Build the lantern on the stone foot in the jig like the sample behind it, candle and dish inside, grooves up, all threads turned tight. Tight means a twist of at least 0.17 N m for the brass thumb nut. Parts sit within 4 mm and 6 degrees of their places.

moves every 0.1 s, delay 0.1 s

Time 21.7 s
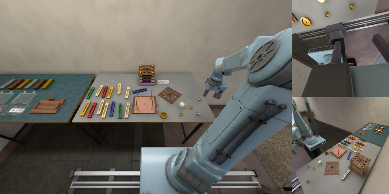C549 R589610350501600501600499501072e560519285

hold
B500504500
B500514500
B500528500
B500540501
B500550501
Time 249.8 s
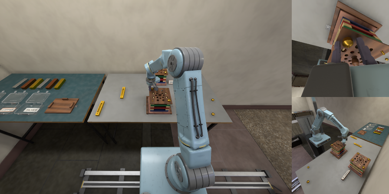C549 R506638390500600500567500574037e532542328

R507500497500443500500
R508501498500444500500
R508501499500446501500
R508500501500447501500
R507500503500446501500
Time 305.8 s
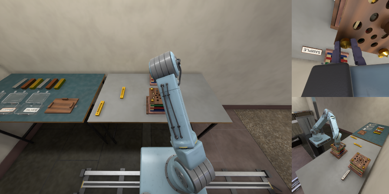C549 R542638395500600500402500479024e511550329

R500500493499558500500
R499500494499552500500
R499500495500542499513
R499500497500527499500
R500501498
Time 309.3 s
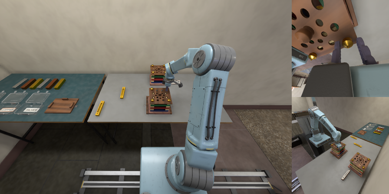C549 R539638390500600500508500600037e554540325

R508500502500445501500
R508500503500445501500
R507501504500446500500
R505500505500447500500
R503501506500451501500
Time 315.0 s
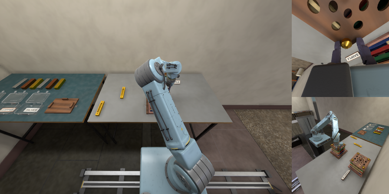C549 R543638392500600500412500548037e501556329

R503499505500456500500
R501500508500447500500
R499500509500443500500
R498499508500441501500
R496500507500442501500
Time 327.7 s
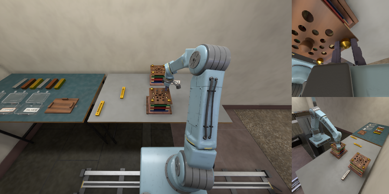C549 R537639392500600500571500570024e546540326

R498500505500559499500
R499500505499560499500
R500500505499560500500
R501500505499559500500
R503500505499560499500
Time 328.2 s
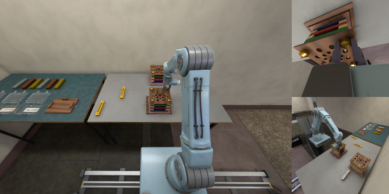C549 R536639395500600500591500458024e535542328

R504500504499560499500
R505500503500559499500
R505500502500559499500
R506501500499560499500
R505501499499559500500
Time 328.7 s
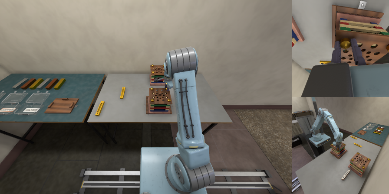C549 R539639397500600500501500400024e524545329

R505501498499559500500
R505501497499559500500
R504500496500559499500
R503500495500559499500
R502500494500559500500
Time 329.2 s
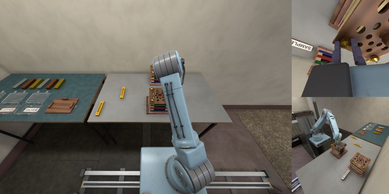C549 R542639395500600500411500454024e513549329

R501500494500559500500
R499501493499560500500
R498501494499556500500
R497501495500546499500
R498501497500532500512
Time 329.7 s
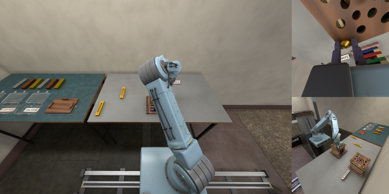C549 R542638393500600500411500546025e500557329

R500501498500515500500
R501500498
hold
hold
hold
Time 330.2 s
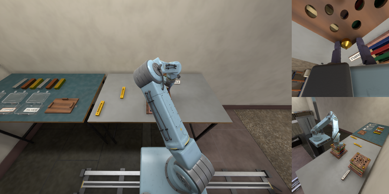C549 R542638392500600500422500563037e498558329

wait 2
R502500501500487500500
R504500502500471500500
R505499505500458500500
R502499507500451500500
R499500506500455501500
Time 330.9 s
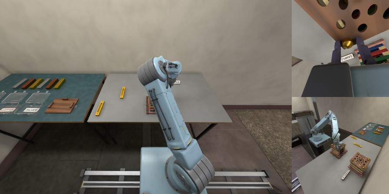C549 R543638393500600500402500520037e506553329

R497501504500465501478
R497501503500480500500
R497500501
hold
hold
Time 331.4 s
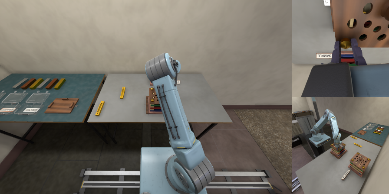C549 R542639395500600500403500478024e510551329

R500500498500514500500
R500500497500529500500
R499500496500542500500
R499500495500549500500
R498500495500546500500
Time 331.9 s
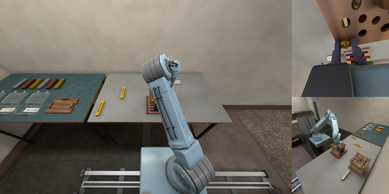C549 R542639393500600500406500533025e503555329

R497500496500536500512
R499500498500520500500
R501500498500507500500
hold
hold
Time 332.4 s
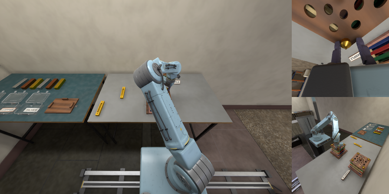C549 R542638392500600500423500563037e498558329

hold
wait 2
R500496500
R500491500500500500535
R500479500
R500468501
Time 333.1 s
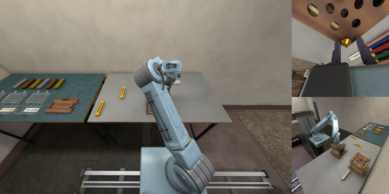C549 R542632392500600500422500563052e499556328

R500459500
R500457500
R500458500
R501463500e501493494
R500475500e498499498
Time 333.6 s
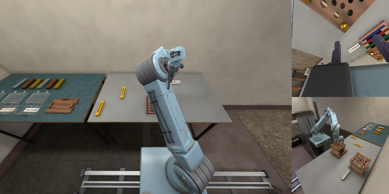C549 R542611392500600501423500563072e502548322

R499487501
hold
hold
hold
R500500500
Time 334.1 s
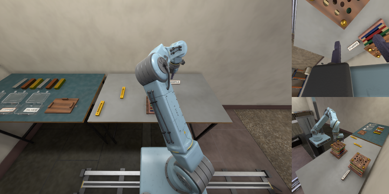C549 R542609392500600500423500563072e502547321

hold
hold
hold
hold
hold
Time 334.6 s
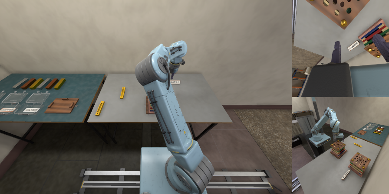C549 R542608392500600500423500563072e502547321

done
